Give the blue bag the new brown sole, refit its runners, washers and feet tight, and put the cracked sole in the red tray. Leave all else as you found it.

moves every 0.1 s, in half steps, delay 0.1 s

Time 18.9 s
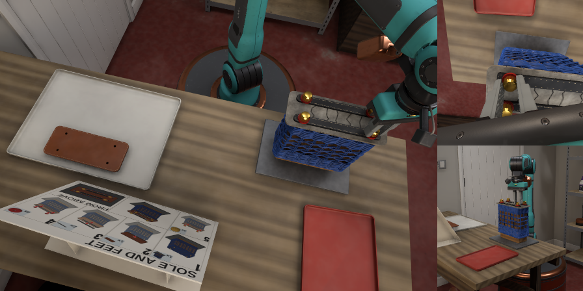C566 R596642322500600500402500482021

hold
hold
hold
R500498502500546500510
R500498502500592500500
R500498502500628500500
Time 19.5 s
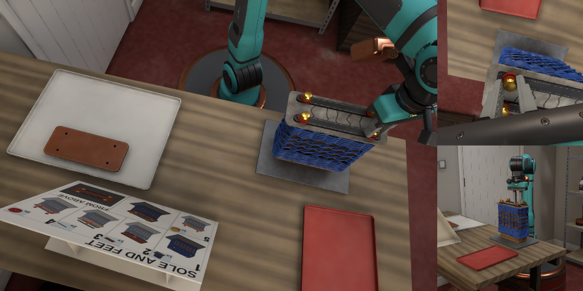C566 R596642322500600500402500481027

R497498503500638500500
R497498503500640500500
R497496503500640500500
R500496502500640500500
R500498502498640500500
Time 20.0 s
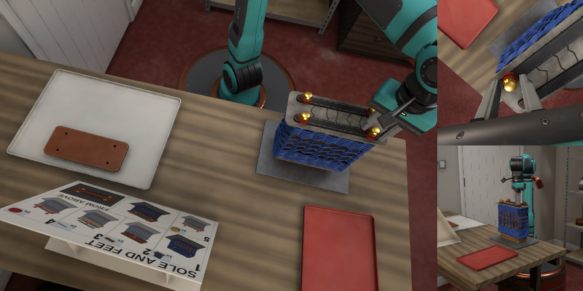C566 R596642322500600500430499572031

R500498502498640500500
R497498503498640500500
R498498501498640500500
R500498502500640500500
R500498502500640500500
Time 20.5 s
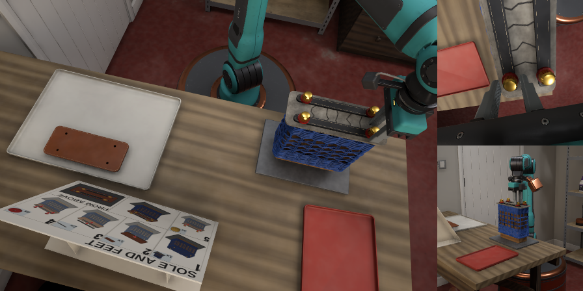C566 R596642322500600500528500596031

R500498502498640500500
R497496503498638500500
R499496504498638501500
R499496504500640502500
R500498502500640502500
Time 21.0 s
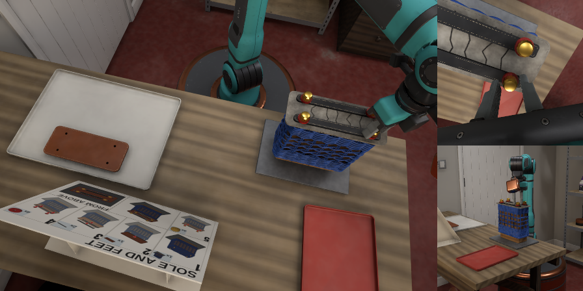C566 R596642322500600500597500525031

R500498502500640500500
R500498502500640500500
R500498502500640500500
R498498501500640502500
R498498501500640502500
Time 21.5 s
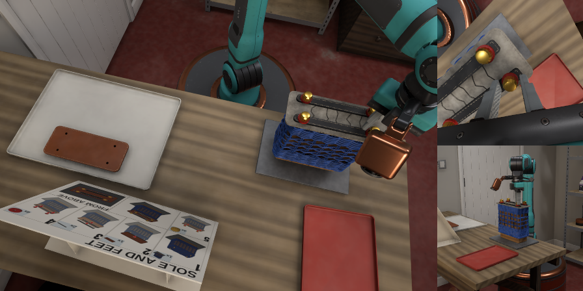C566 R596642322500600500570500428031

R500498502500640500500
R500498502500640500500
R500498502500640500500
R500498502502638500500
R500498502502632500500
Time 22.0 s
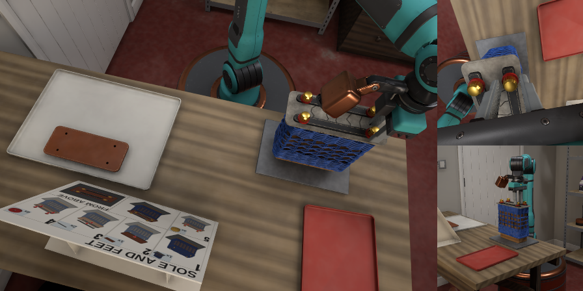C566 R596642322500600500483500402031

R498498501502592500500
R498496501500548500500
hold
hold
R499498504
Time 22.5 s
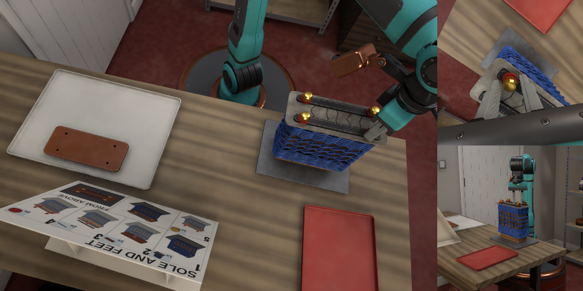C566 R596642322500600500422500437031

R499498504500500500500
hold
hold
R500498502500454500469
R500498502500406500500
R498498501500372500500
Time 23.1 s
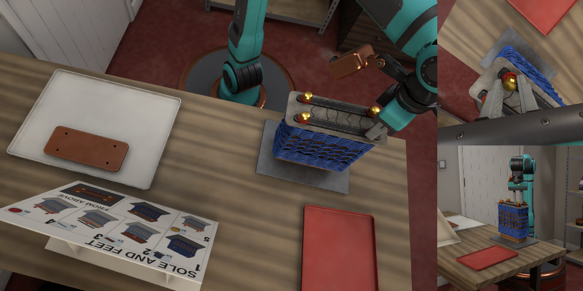C566 R596642322500600500431500428021

R500498502500362500500
R500498502500360500500
R500498502500360500500
R500498502500360500500
R500498502500360498500
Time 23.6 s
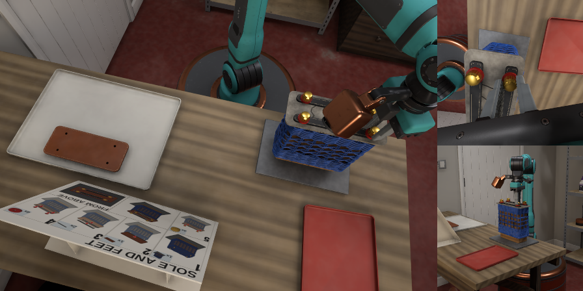C566 R596642322500600500515500401021

R500498502500360498500
R500498502500360500500
R500498502500360500500
R500498502500360500500
R500498502500360498500
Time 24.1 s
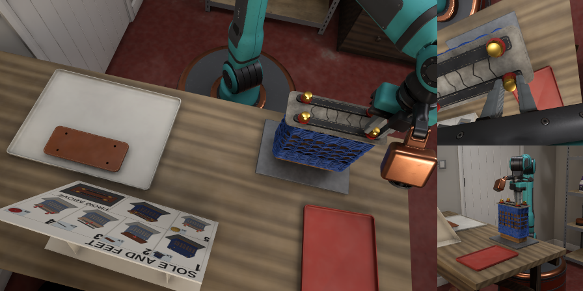C566 R596642322500600500596501474021

R500498502500360498500
R500498502500360498500
R500498502500360498500
R500498502500360498500
R500498502500360498500
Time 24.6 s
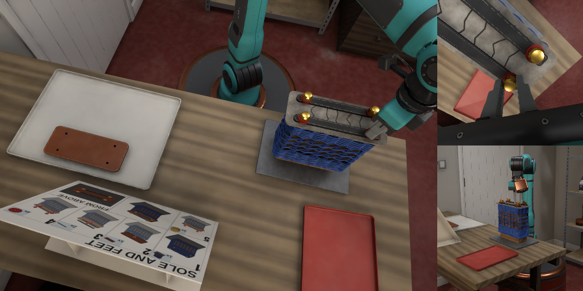C566 R596642322499600500571501570021

R500498502500360498500
R500498502502360499500
R500498502502362500500
R500498502502362500500
R500498502502360500500
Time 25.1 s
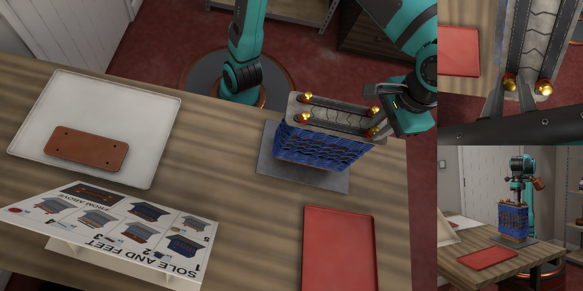C566 R596642322500600500475500597021

R500498502502360500500
R500498502502360500500
R500498502502360500500
R500498502500360500500
R500498502500368500500
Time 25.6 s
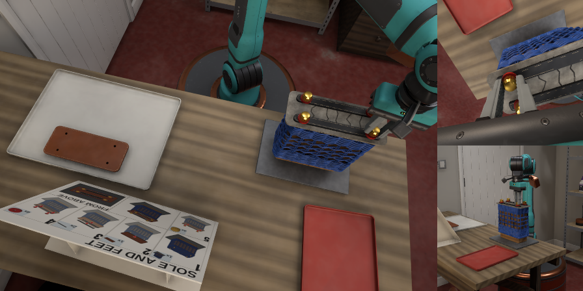C566 R596642322500600500404500527021

R500498502500406502500
hold
hold
hold
hold
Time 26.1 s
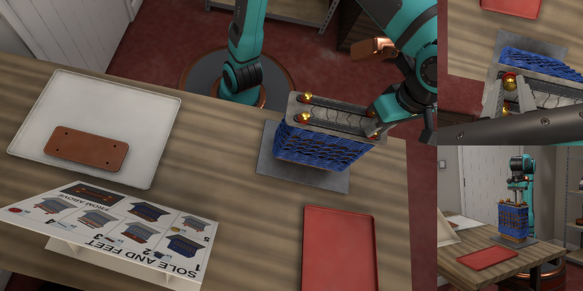C566 R596642322500600500403500476021

R500498502500546500510
R500498502500592500500
R500498502500628500500
R498498501500638500500
R497498503500640500500
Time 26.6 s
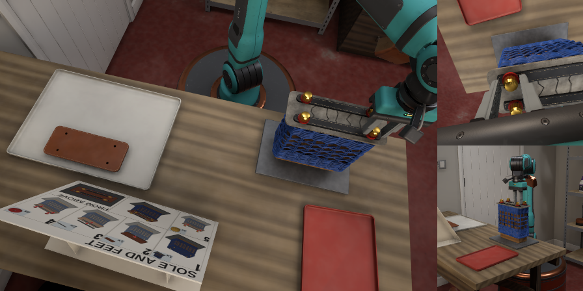C566 R596642322500600500404500527031

R497498503500640500500
R499496504500640500500
R500496502498640500500
R500498502498640500500
R498498501498640500500
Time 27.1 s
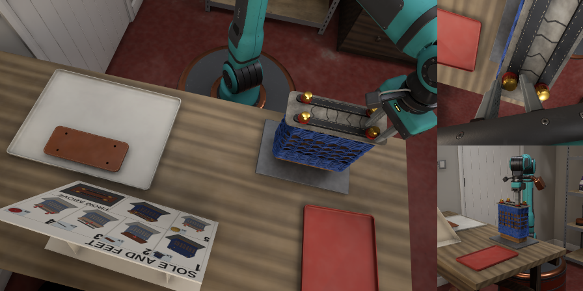C566 R596642322499600500476499597031

R498498501498640500500
R498496501498640500500
R500498502498640500500
R499498504500640500500
R499498504500638500500
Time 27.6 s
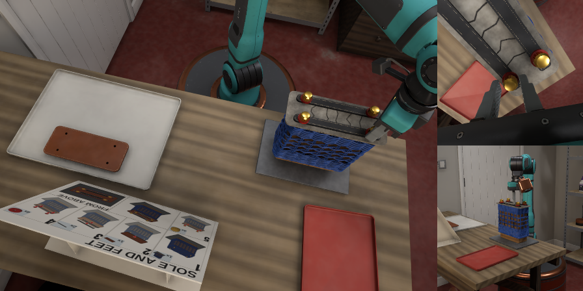C566 R596642322500600500572500569031

R499498504500638500500
R500496502498640501500
R500496502498640501500
R500498502500640502500
R500498502500640500500
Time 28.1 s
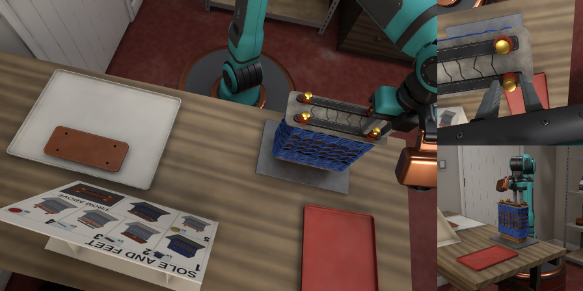C566 R596642322500600500596500473031

R498498501500640500500
R498498501500640500500
R498498501500640500500
R500498502500640500500
R500498502502640500500
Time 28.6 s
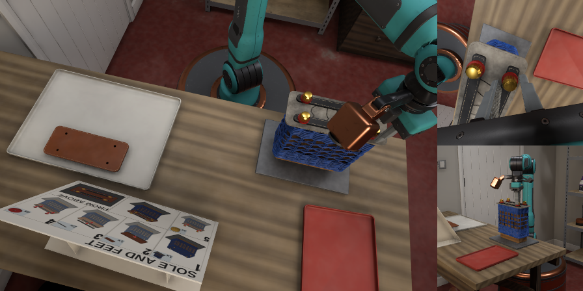C566 R596642322501600500524500403031

R500498502502640500500
R500498502502638500500
R500496502500632500500
R499496504500592500500
R497496503500548500500
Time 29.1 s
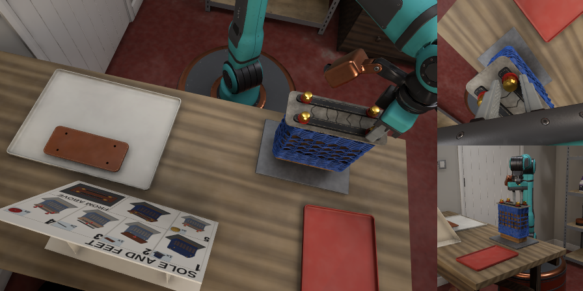C566 R596642322500600500437500422031

R498498501
hold
R500498502
R499498504500500500500
hold
hold
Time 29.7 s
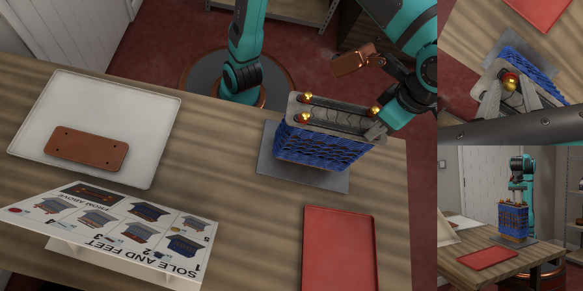C566 R596642322500600500422500438031

R500498502500454500469
R500498502500406500500
R500496502500372500500
R500496502500362500500
R500496502500360500500
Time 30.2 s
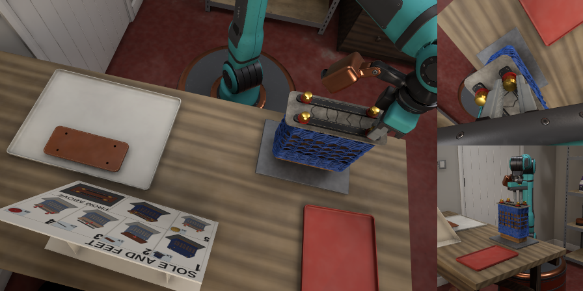C566 R596642322500600500454500411021

R500496502500360500500
R500496502500360500500
R500496502500360500500
R500496502500360500500
R500496502500360498500
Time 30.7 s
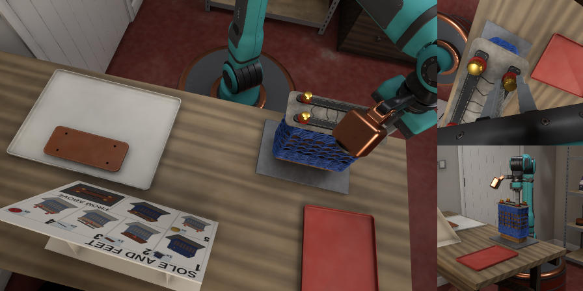C566 R596642322500600500554500416021

R500496502500360498500
R500496502500360498500
R500494502500360498500
R500494502500360498500
R500494502500360498500
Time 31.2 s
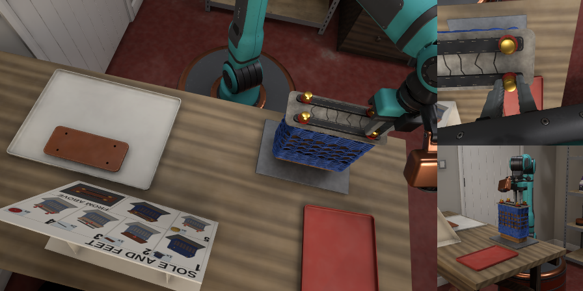C566 R596642322499600500600501494021

R500494502500360498500
R500494502500360498500
R500494502500360498500
R500494502500360498500
R500494502500360498500
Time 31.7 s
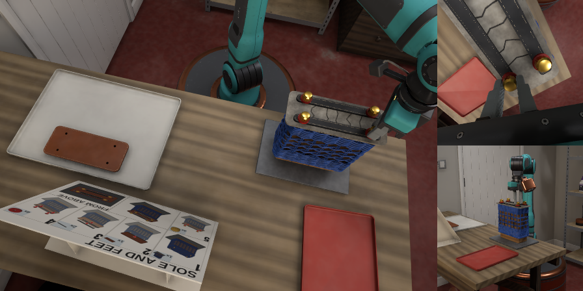C566 R596642322499600500546500589021

R500494502502362499500
R500494502502362500500
R500494502502360500500
R500492502502360500500
R500492502502360500500
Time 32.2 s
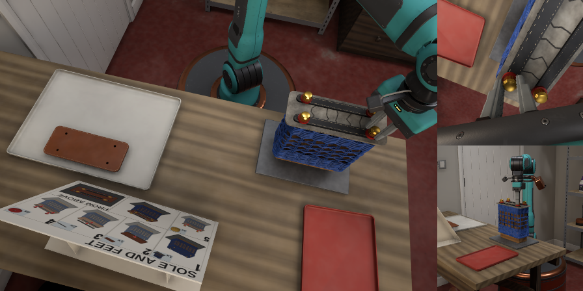C566 R596642322500600500446500584021

R500492502502360500500
R500494502500360500500
R498498501500368500500
R498498501500406500500
hold
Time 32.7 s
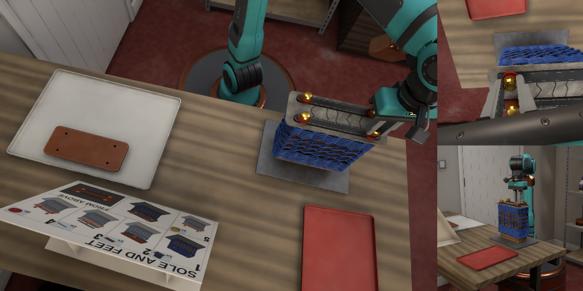C566 R596641322500600500400500496021

hold
hold
hold
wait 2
R490474506500514500500
R477452511500534500500
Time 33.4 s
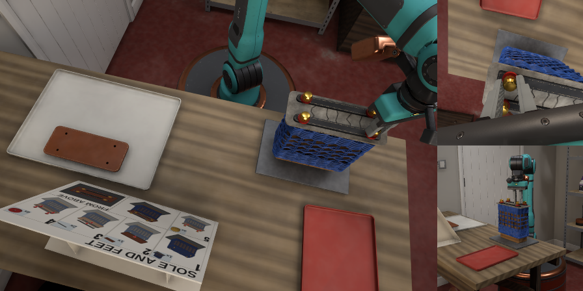C566 R596641322500600500403500475021

R443450523500562500500
R409464535500586500500
R383484545500604500500
R372492550500610502500
R367498551500614502500
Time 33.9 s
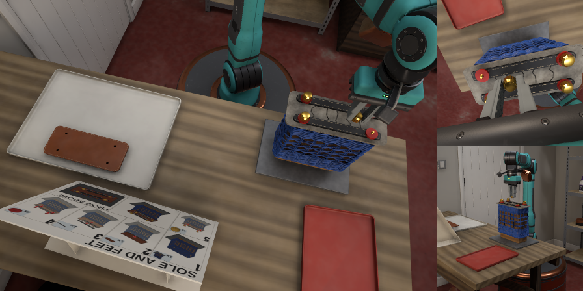C566 R580634327501600500405500530021

R367502551500614502500
R367504551500614502500
R367506551500614502500
R368508549500614502500
R368510549500614502500
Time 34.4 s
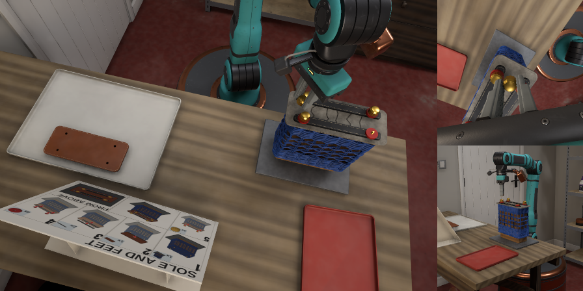C566 R552635338501600500460500592021

R370512550500612502500
R370516550500612502500
R370520550500614502500
R370524550500614502500
R370528550501614504500
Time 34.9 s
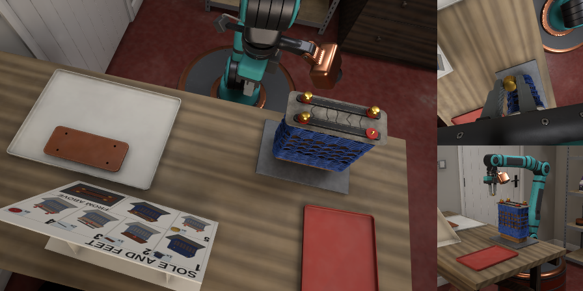C566 R524638347502600500543499591021

R370530550501614504500
R372536548501614504500
R374542549501614502500
R377550547501612502500
R377556545501612502500
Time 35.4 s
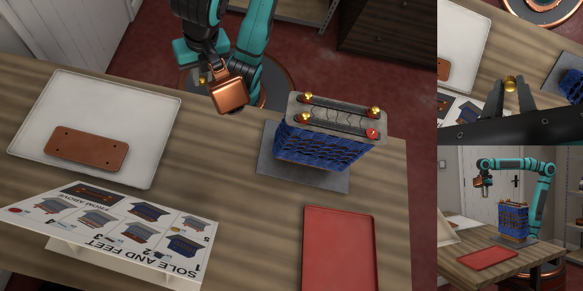C566 R499645356501600500594499535021

R382564544501612504500
R386572543501614504500
R395582541501614504500
R402592537501614502500
R413604534501612502500
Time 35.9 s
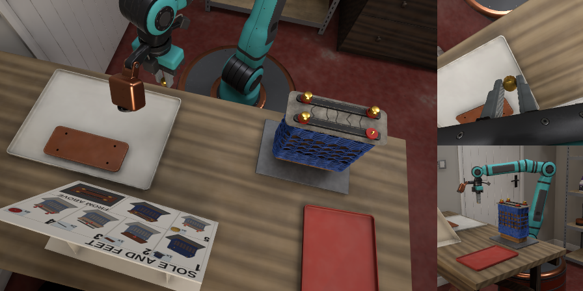C566 R472661366501600500584499445021

R423612528501612502500
R438622524501612502500
R452626519501612502500
R466624514501606502500
R479616509501596502500
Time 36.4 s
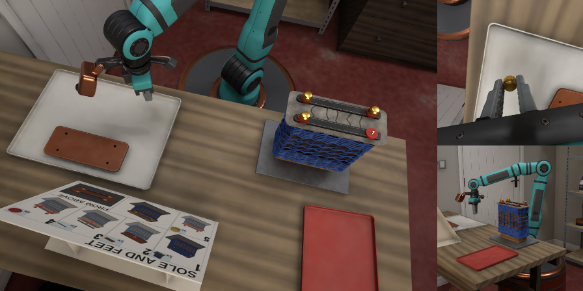C566 R459684371501600500523500403021

R488594505501568502500
R496570501500540502500
R500538500
R502518500500506500500
hold
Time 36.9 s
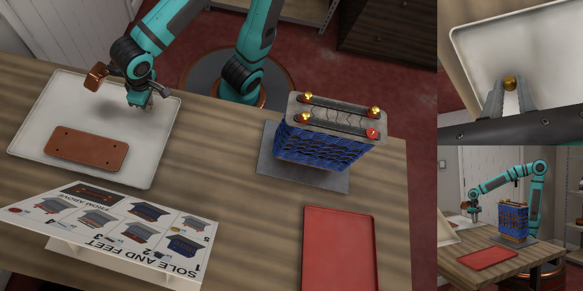C566 R456703372500600500475500403021

hold
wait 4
R504496501
hold
hold
hold
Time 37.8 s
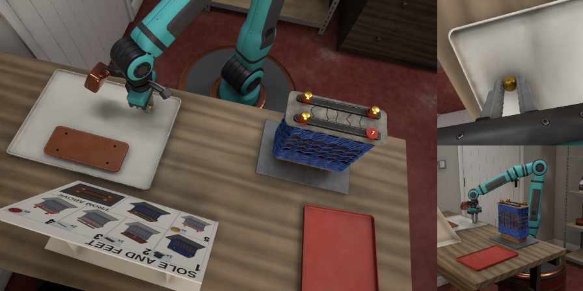C566 R456703371500600500475500403021

hold
R501500502
R501506502
R501510502
R500512502
R500510502
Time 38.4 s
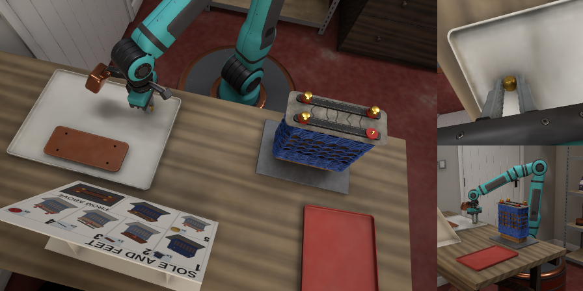C566 R456705372500600500475500403021

R501506502
R502498500
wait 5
R501498502500500500515
hold
hold
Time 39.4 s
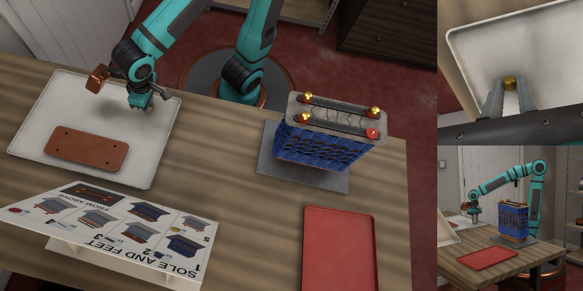C566 R456705371500600500475500403022

hold
R502484500500502500500
R502454500500506500500
R506418500500512500500
R513386499500516500500
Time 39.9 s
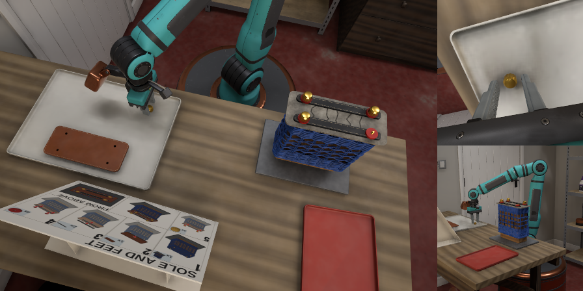C566 R456701371500600500473501404036

R521370497500520500500
R533364494500522500500
R546366489500524500500
R559370486500524500500
R573378481500524500500
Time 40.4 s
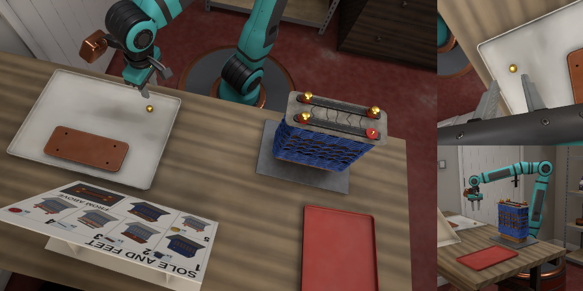C566 R461677370500600500460500408036

R583386480500524500500
R597398477499524498500
R606408473499524498500
R615420471499524498500
R621430469500524498500
